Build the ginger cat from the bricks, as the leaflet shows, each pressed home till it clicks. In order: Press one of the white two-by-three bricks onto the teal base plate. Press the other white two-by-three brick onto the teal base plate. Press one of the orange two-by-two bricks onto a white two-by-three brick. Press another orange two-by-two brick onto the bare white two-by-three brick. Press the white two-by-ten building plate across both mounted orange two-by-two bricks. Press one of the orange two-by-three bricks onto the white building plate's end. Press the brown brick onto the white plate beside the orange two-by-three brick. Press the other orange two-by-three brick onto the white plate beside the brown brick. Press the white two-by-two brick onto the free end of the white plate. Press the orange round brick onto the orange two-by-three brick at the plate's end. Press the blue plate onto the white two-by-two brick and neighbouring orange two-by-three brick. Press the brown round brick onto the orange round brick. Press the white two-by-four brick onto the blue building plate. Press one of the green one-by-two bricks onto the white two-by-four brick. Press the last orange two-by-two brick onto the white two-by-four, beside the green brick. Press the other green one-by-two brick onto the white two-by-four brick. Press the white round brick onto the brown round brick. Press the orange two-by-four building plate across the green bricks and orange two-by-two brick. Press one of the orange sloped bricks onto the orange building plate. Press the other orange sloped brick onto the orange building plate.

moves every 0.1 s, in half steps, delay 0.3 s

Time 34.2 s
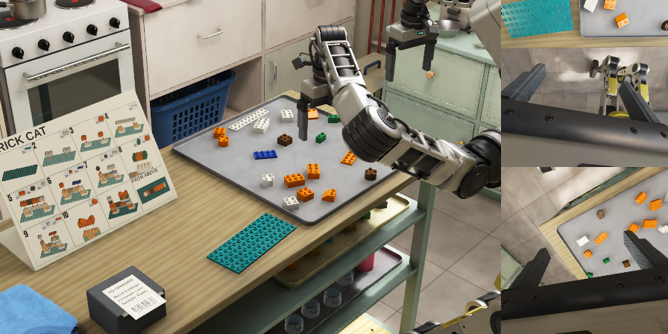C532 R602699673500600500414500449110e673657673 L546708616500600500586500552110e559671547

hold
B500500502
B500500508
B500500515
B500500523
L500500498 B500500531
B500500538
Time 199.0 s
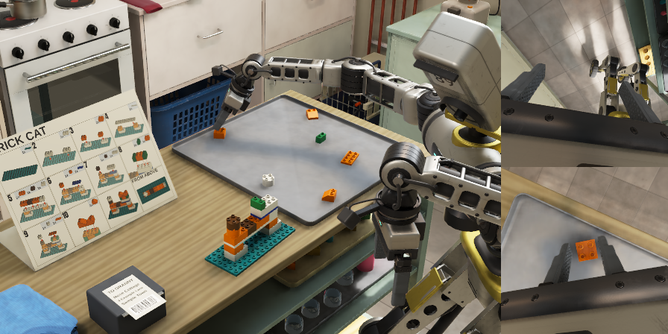C532 R480765732451587507514500599040e576716707 L561708489500600500492500600110e628670470

R502526500502500500500
R500520500
R500512500
hold
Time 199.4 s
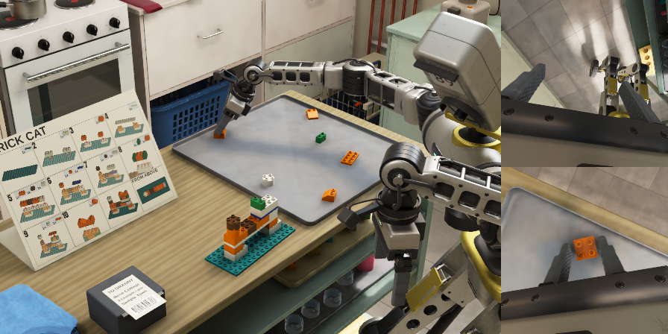C532 R481770731451587507514500599040e577717707 L561708489500600500492500600110e628670470

hold
hold
R500500500500500500460
hold
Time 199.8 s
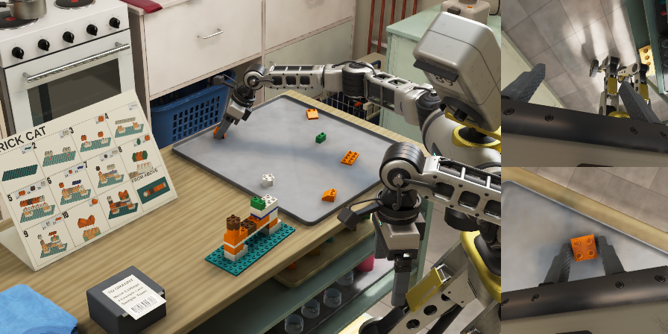C532 R481773731451587507514499599040e577718707 L561708489500600500492500600110e628670470

hold
hold
R500490500
R500470500
R503454488498496500500
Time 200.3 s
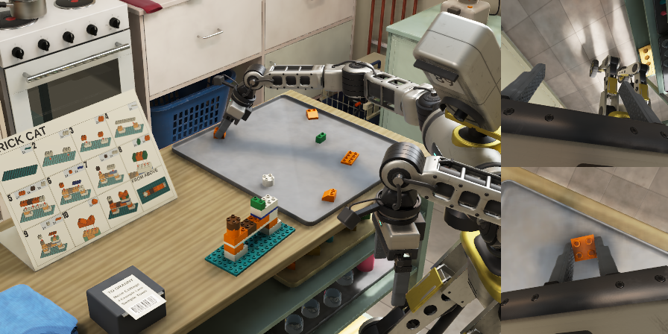C532 R481772731451587507514499599030e577718707 L561708489500600500492500600110e628670470

R508446465498492500500
R514450437500486500500
R519462411500478500500
R524474396500474500500
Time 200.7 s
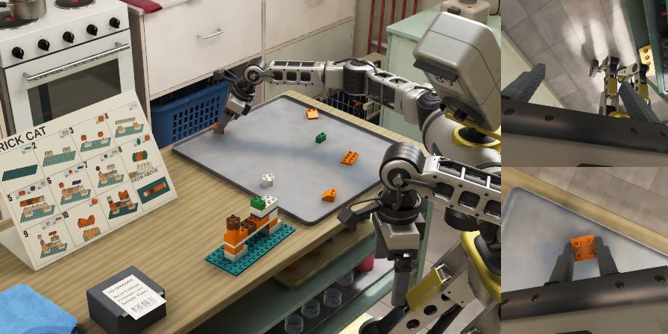C532 R481765729450587506512500599030e579715709 L561708489500600500492500600110e628670470

R523478390500474500500e527484514
R523478390498474500500e518488507
R525478390498472500500e510496503
R525478390500472498500e504498502
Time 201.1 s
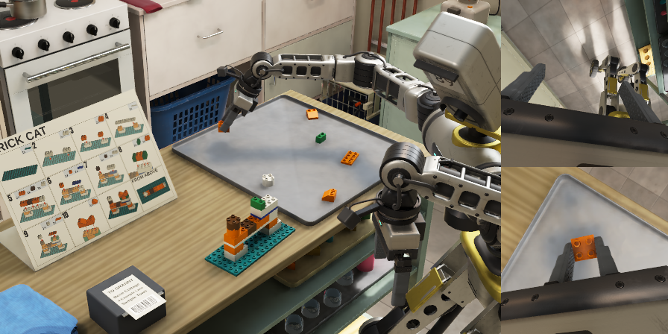C532 R486757710450586499496499600030e587712712 L561708489500600500492500600110e628670470

R523478390500474498500e496494500
R523478388498474500500
R525478390498474500500
R526476392500474500500
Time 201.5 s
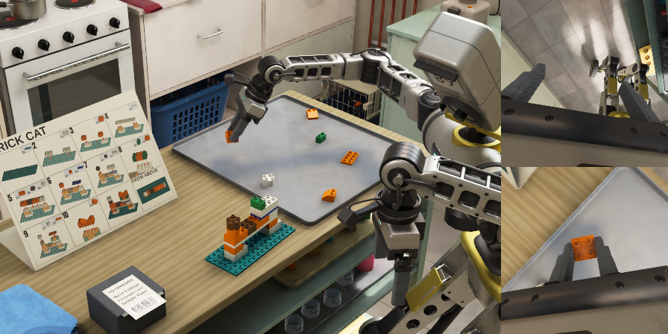C532 R492752686451586488476499597030e588711713 L561708489500600500492500600110e628670470

R525478390500474500500
R525478390500474498500
R524476392498472498500
R524476392498474500500
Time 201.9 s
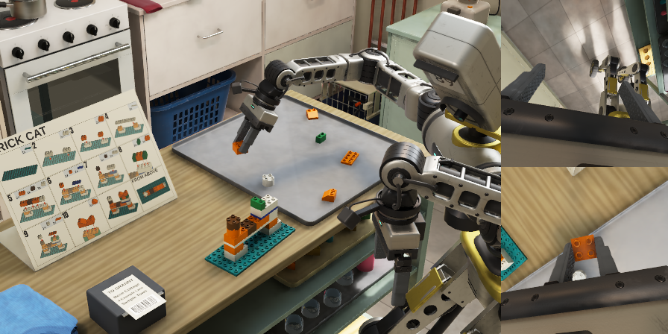C532 R498747662454586479457499590030e583710711 L561708489500600500492500600110e628670470

R526476392500474500500e454488471
R528478392500474500500e450486467
R526480394500474500500e448488461
R522488404500476500500
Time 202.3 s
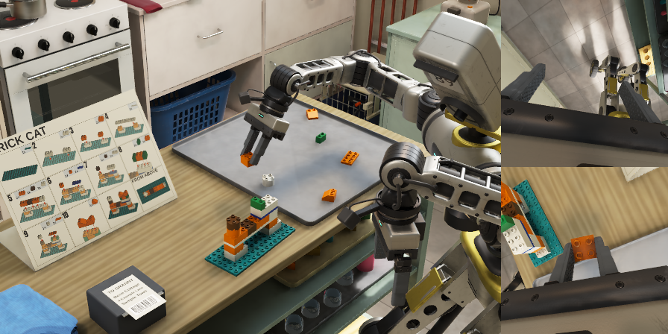C532 R504742638459586470440500580030e574709705 L561708489500600500492500600110e628670470

R519500419500480500500
R514512441498486500500
R510522465498492500500
R505522486500496500500
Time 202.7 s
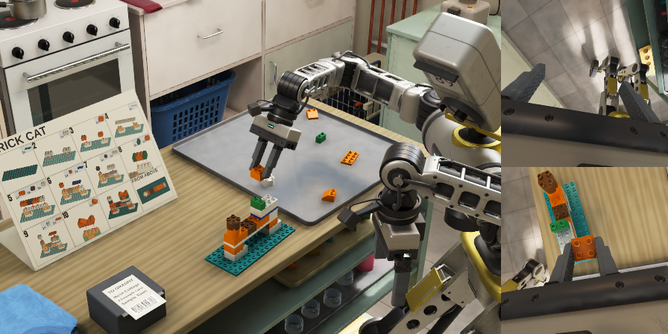C532 R510739616466587464426499568030e563707696 L561708489500600500492500600110e628670470

hold
R500502500
R498500500
hold
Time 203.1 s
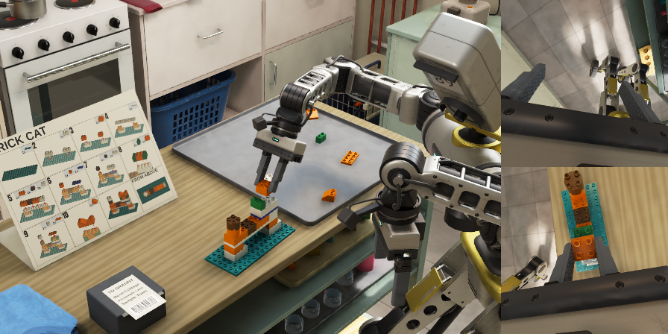C532 R512743609468587461423499563030e561709694 L561708489500600500492500600110e628670470

R498506500
R498514500
R498522500
R498526500
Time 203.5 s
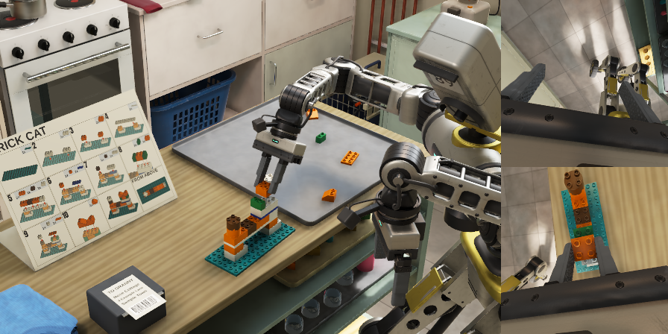C532 R512743609468586461423499563030e561709694 L561708489500600500492500600110e628670470

R498520498
R500510498
R500502500
hold
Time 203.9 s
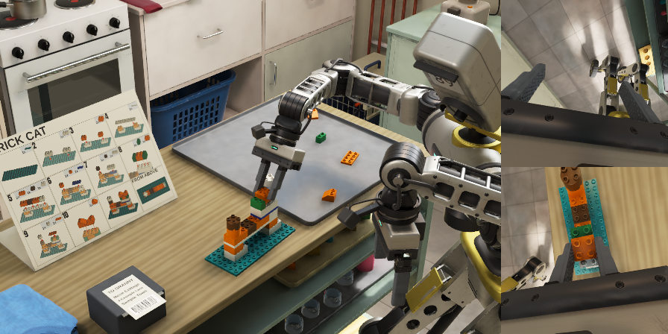C532 R511748609468586461423499563030e561711694 L561708489500600500492500600110e628670470

hold
R500500500
R500502500
R500506500
R500508500
R500510500
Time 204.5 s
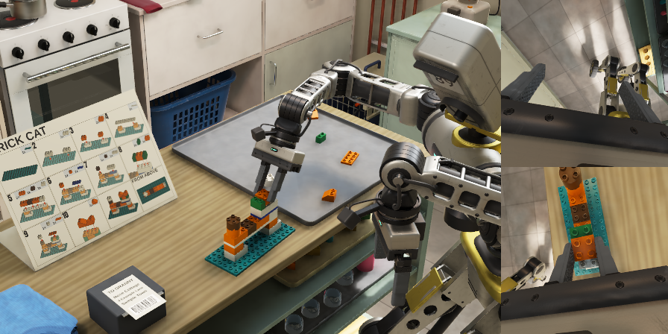C532 R511748609468586461423499563030e561711694 L561708489500600500492500600110e628670470

R500514500
R500520502
R500524502
R500526502
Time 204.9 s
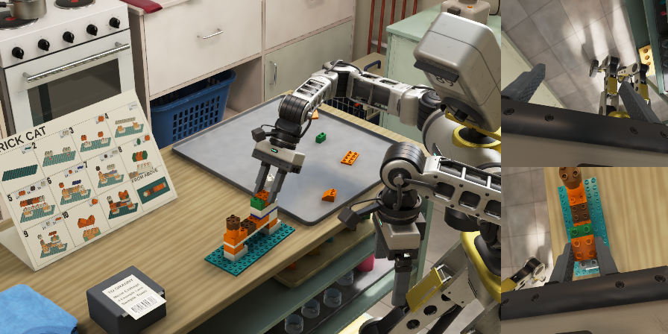C532 R511749609467586461423499563030e561712695 L561708489500600500492500600110e628670470

R502528502
R502534502
R502538504
R502544504
R502548504
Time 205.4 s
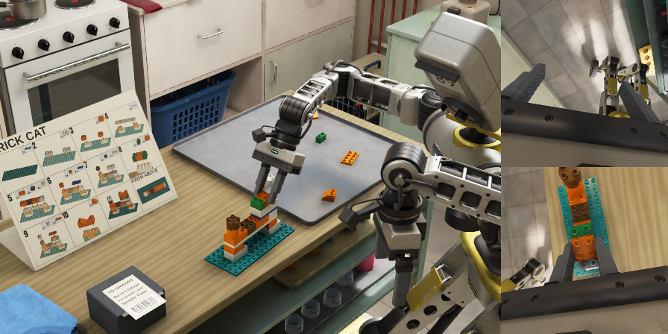C532 R511749609467586461423499563030e562712695 L561708488500600500492500600110e628670470

hold
R502550504
hold
hold
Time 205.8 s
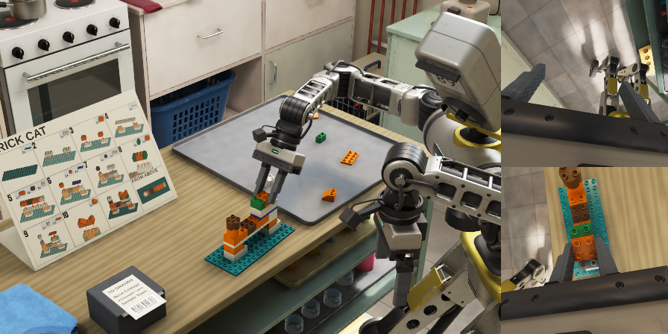C532 R511749609466585460423499563030e562713695 L561708488500600500492500600110e628670470

R502554504
R502558504
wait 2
R502530504
R500508502506500494510
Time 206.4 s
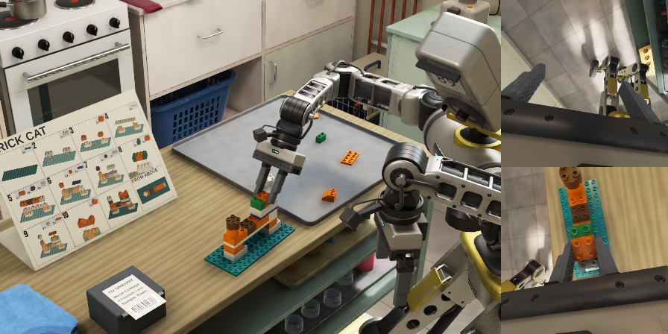C532 R511749609465584459423499563030e562713696 L561708488500600500492500600110e628670470

R500502500
R500500500502500498500
hold
R500494500
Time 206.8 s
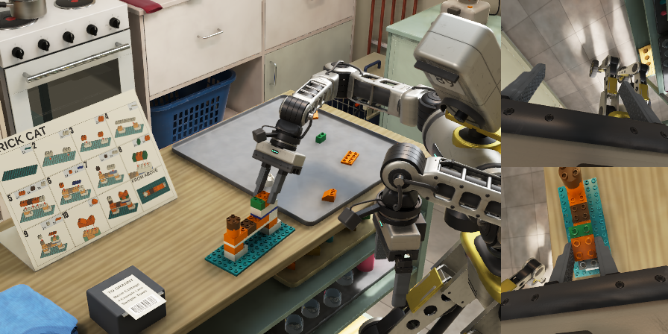C532 R511750609468586461423500563040e561713695 L561708489500600500492500600110e628670470

R500468500e496480498
R500444500502500498500e494468492
R500460500511500491500
R500492500521500483500
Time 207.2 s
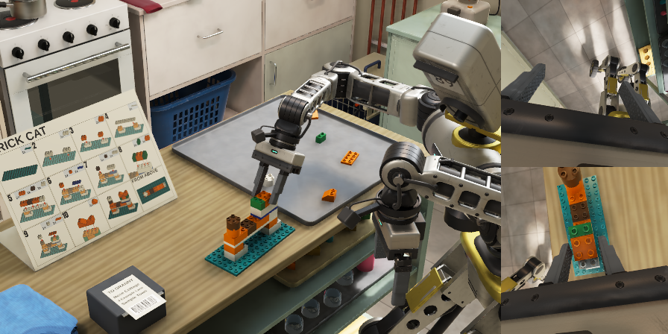C532 R512748609468587461423500563040e561711695 L561708489500600500492500600110e628670470

R500506500525500478500
R500506500527500476500
R502506502527500476500
R502506502525500478469
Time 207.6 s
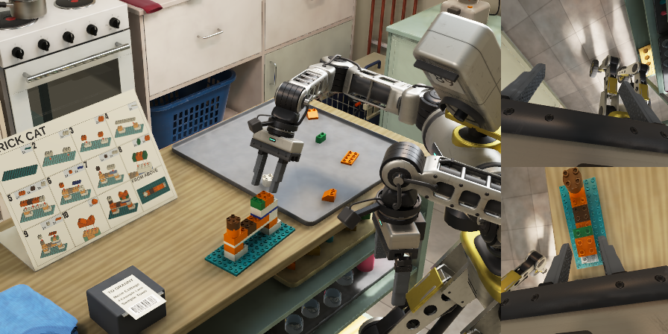C532 R512742609476593471423500563040e556705688 L561708489500600500492500600110e628670470

R502506502525500478500
R500504500525500480500
R500502500515500487500
R500502500506500496500
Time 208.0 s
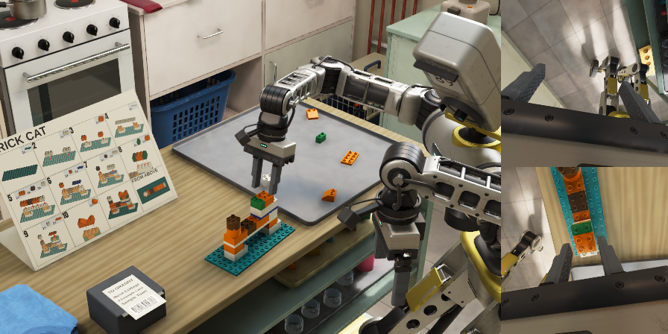C532 R512743610492599490423500563011e549701676 L561708489500600500492500600110e628670470

R502506502
R500512500
R500516500
R500516502
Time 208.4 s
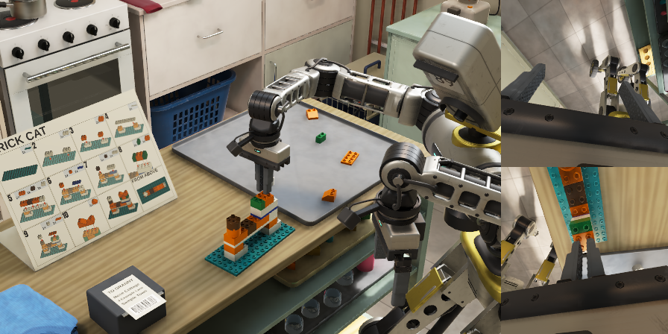C532 R512743610500600500423500563009e547701672 L561708489500600500492500600110e628670470

R500516502
R500522502
R500528502
R500534504
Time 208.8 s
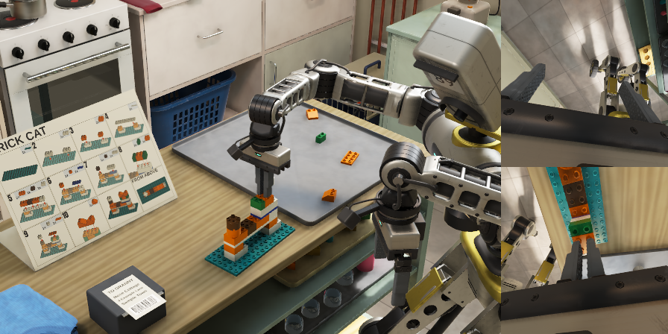C532 R512746610500600500423500563009e547702672 L561708488500600500492500600110e628670470

R500536504
hold
hold
R500514502
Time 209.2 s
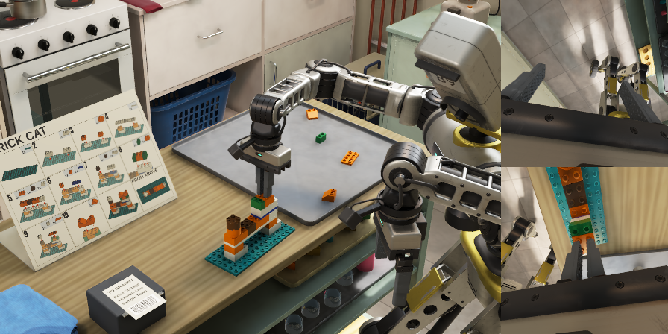C532 R512746610499600499423500563009e547702673 L561708488500600500492500600110e628670470

R500494502
R503478510500504500500
R509466519500508500535
R519474541500516500500
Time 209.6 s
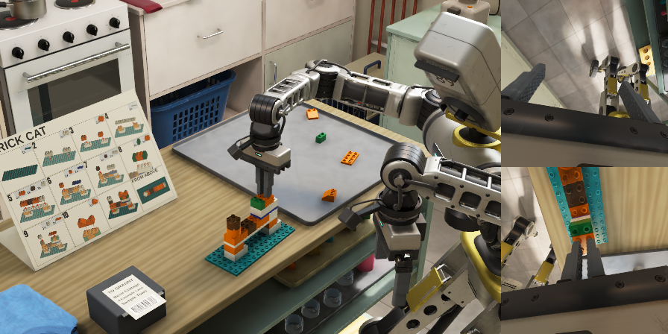C532 R512745610500600500423500563009e547701672 L561708489500600500492500600110e628670470

R526484563500524500500
R533498580500530500500
R537508588500536500500
R538516592500536500500
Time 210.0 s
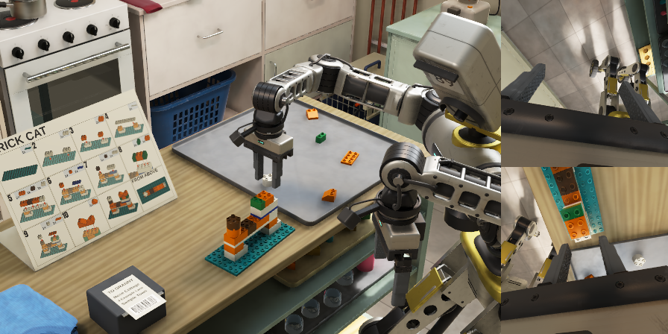C532 R516740619500600500431500572044e551700680 L561708488500600500492500600110e628670470

R538520594500536498500e571510576
R540522594500536498500
R540522592500536500500
R540524594500536500500
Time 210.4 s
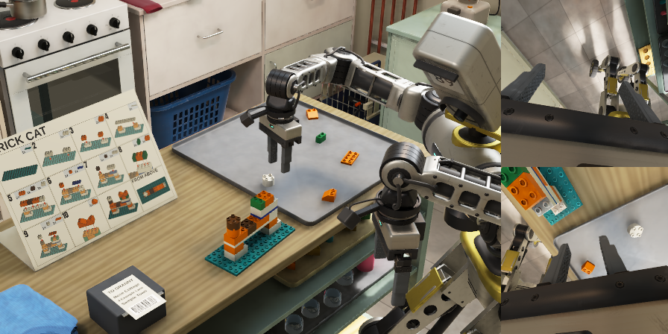C532 R523743639500600500453500588044e564702697 L561708489500600500492500600110e628670470

R538522594502536498500
R538522592502538498500
R540522592500538500500
R540522594500536500500
